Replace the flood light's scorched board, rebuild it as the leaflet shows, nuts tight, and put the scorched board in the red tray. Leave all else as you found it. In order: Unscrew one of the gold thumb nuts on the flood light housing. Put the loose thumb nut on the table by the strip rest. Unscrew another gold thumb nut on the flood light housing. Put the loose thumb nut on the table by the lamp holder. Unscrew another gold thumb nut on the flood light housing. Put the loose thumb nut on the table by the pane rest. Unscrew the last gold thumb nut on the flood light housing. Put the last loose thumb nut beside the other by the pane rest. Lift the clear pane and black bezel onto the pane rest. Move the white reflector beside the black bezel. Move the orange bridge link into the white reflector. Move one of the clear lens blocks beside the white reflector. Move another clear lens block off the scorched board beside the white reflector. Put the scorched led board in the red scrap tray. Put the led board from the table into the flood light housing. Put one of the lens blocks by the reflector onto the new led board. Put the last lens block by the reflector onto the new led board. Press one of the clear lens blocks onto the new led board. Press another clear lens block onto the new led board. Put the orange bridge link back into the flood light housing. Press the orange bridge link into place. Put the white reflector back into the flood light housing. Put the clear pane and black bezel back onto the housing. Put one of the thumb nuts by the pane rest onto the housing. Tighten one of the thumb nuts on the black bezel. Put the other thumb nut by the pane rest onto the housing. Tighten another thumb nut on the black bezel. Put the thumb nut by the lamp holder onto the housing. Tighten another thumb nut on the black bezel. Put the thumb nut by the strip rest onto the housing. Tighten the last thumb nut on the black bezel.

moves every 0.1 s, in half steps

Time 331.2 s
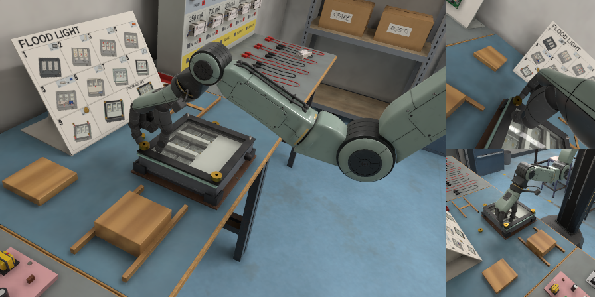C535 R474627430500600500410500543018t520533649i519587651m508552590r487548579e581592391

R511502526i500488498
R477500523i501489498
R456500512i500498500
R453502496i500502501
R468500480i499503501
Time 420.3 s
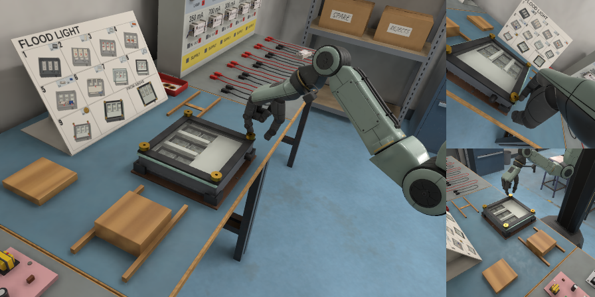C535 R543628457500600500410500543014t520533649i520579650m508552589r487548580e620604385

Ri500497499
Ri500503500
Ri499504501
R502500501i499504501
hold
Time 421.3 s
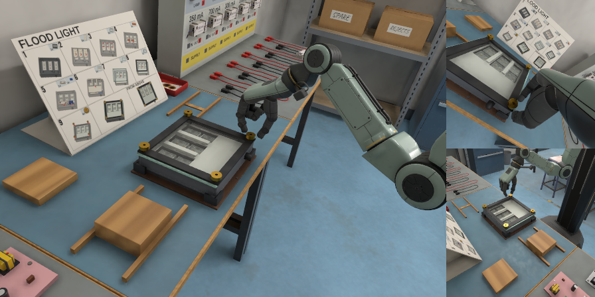C535 R537628458500600500410500543014t520533649i520580650m508552589r487548580e617604388

R492500477
R498500486
hold
hold
hold
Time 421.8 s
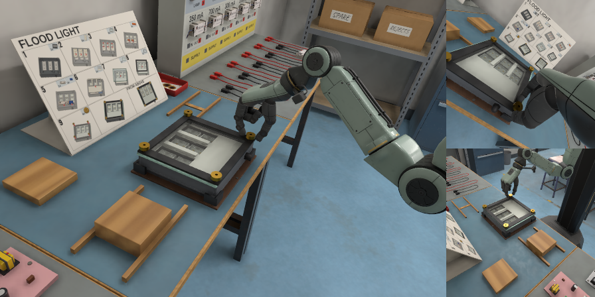C535 R536628454500600500410500543014t520532649i520580650m508552589r487548580e618604386

hold
hold
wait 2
R502498499t500504500i500497500
Rt500505500i500495500
R500500500t500505500i500495500
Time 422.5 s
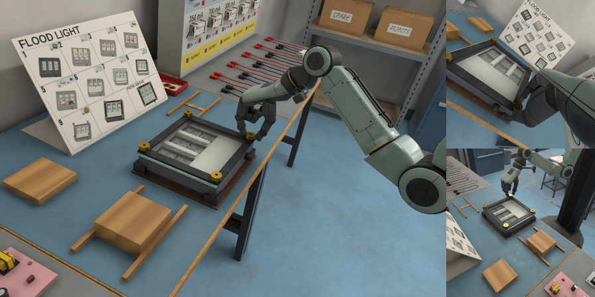C535 R536628454500600500410500543011t520535649i520578650m508552589r487548580e618604386

Rt500501499i500498499
Rt500506498i501494498m500500499r500500498
Rt501511497i502489497m500500496r500500496
Rt501513497i502488497
Rm500500496r500500496
Rm500500496r500500497
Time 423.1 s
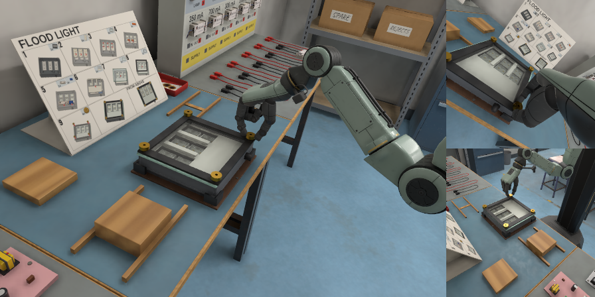C535 R536628454500600500410500543009t519536648i521576650m508553584r487548574e618604386

Rm500500496r500500497
Rm500500496r500501497
hold
Rt502512497m500500496r500501497
hold
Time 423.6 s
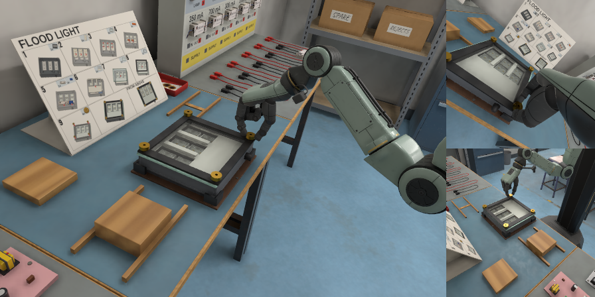C535 R536628454500600500410500543009t519536648i521576650m508553578r487550570e618604386

Rm500501497r500501498
hold
Rr500502498
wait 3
Rt501507498i501494498m500500501r500499501
Rt500496500i500504500m500500503r500499503
Rt498495500i502504500m500500504
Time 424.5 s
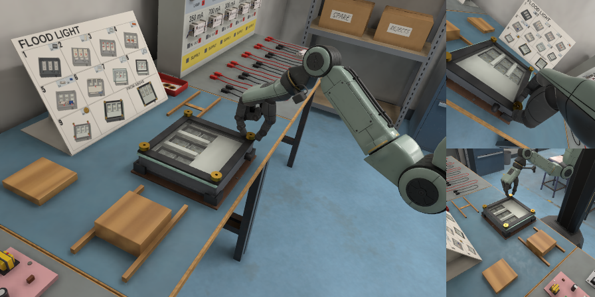C535 R536628454500600500410500543013t519534648i521578650m508554578r487551569e618604386

Rt492498500i507502500r500500503
Rt486503500i513497500m500500502
Rt484508500i514493500m500500502r500500502
Rt490509500i509492500
Rt500510500i502491499m500500502r500499502
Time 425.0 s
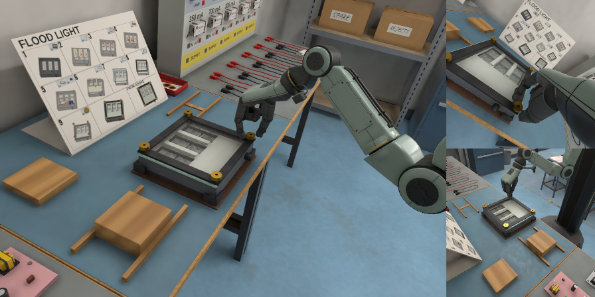C535 R536628454500600500410500543003t501540649i538572650m508554582r487551572e618604386

Rt508512499i495488497
Rt511513498i493487496
Rt512507499i494491497m500500501
Ri495492497r500500501
Rt512507499i494492497
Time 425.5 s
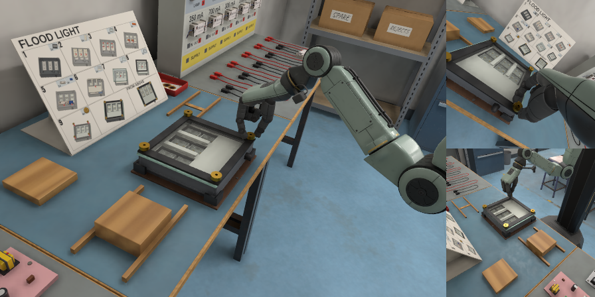C535 R536628454500600500410500543000t505543648i534569650m508554583r487550574e618604386

Rt513508498i493492496
Rt515508497i493492496
Rt516509497i494491496m500500501
Rt516511497i494490496
Rt515512497i495489496
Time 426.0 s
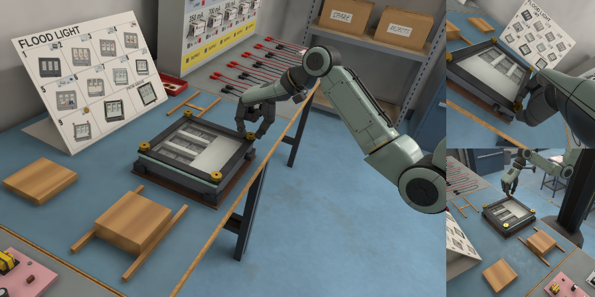C535 R536628454500600500410500543007t512538648i524574650m508554584r487550574e618604386

Rt514513496
Rt509511497i499489497
Rt507504499i499497499
Rt506496500i499505500
Rt506495500i499506500
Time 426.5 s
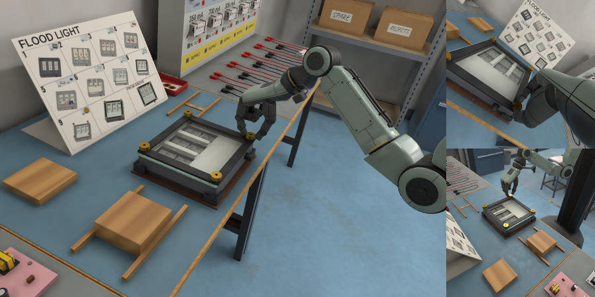C535 R536628455500600500410500543012t519534648i521578650m508554584r487550574e618604386

Rt504496500
Rt500498500i500502500
Rt499499500i501500500
Rt499500500i500501500
Ri499500500m500500501r500500501
Ri499500500m500499505r500499505
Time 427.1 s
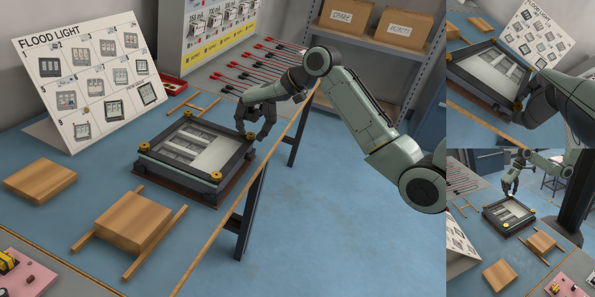C535 R536628454500600500410500543017t520532648i520581650m508553585r487550575e618604386

hold
R500494500t500497500i500502500
R500474500t499493501i499506500
R503452497t499491501i499509500
R512434491t500489500i500510500
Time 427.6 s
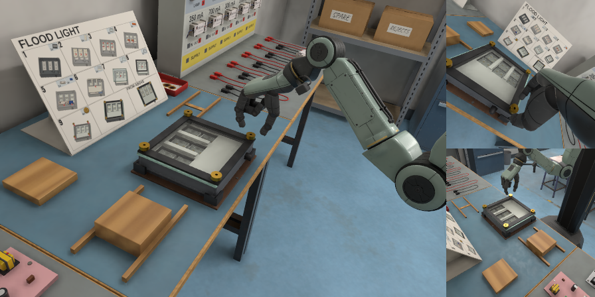C535 R536622454500600500410500543025t519525649i520587650m508553589r487549579e617604388

R520424482t500489500i500511500
R530424472t500489500i500510500
R538430465t500493500
R542434462
R538440465
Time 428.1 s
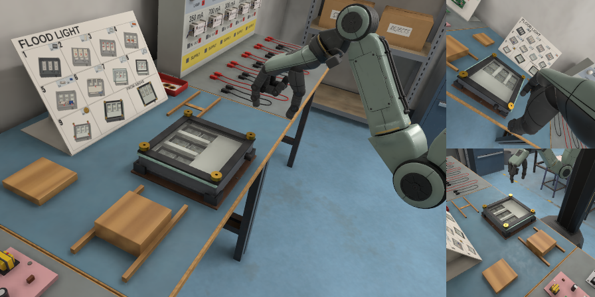C535 R546601445499600501410499544045t519512649i520600650m508553589r487549579e616603389

R530454473
R520468482
R510484491
hold
R500500500
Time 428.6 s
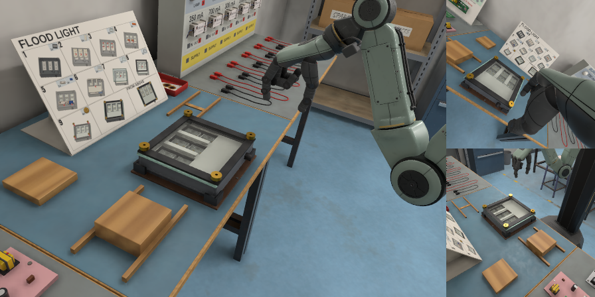C535 R550595442500600500410500543046t519512649i519600650m508553589r487549579e615603390

hold
hold
hold
hold
hold
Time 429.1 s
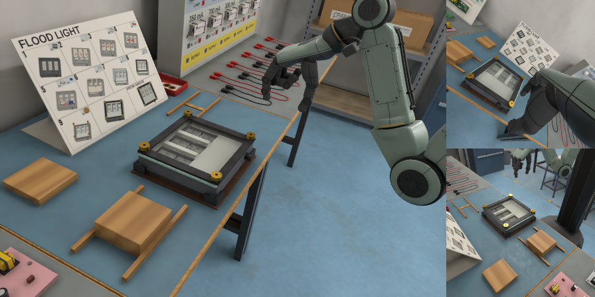C535 R550595442500600500410500543046t519512649i519600650m508553589r487549579e615603390

hold
hold
hold
hold
hold
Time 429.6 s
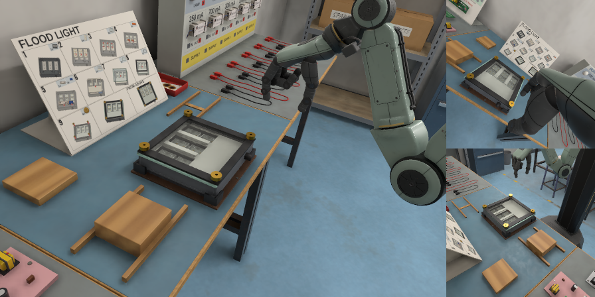C535 R550595442500600500410500543046t519512649i519600650m508553589r487549579e615603390

done
